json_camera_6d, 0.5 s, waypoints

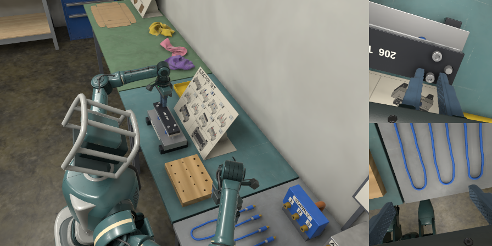R 130 294 1004, -5 73 69, 40 64 -66, 110. L -111 -106 1560, -5 73 68, -43 -63 65, 21. Base. Camera 1140, 5 -73 -68
{"right": {"position": [0.130, 0.294, 1.004], "rotation": [0.917, -0.240, 0.317, 0.395, 0.644, -0.655], "gripper": 0.110}, "left": {"position": [-0.111, -0.106, 1.560], "rotation": [-0.904, 0.257, -0.343, -0.425, -0.631, 0.649], "gripper": 0.021}, "base": [0.000, 0.000, 0.000]}

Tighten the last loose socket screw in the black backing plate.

{"right": {"position": [0.131, 0.294, 1.004], "rotation": [0.917, -0.240, 0.317, 0.395, 0.644, -0.655], "gripper": 0.110}, "left": {"position": [-0.111, -0.106, 1.560], "rotation": [-0.737, 0.433, -0.519, -0.674, -0.525, 0.519], "gripper": 0.020}, "base": [0.000, 0.000, 0.000]}
